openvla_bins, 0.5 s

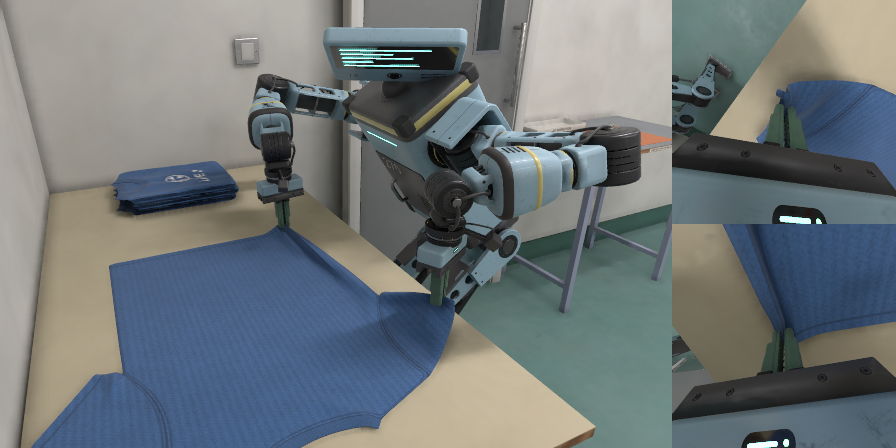R -138 -4 1315, 5 90 43, -89 24 -39, 4. L 192 137 933, 0 91 41, -59 34 -74, 4. Base. Camera 572, 0 -91 -41

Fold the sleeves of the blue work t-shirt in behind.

112 120 116 135 134 114 0 107 100 105 136 155 132 13 128 128 128
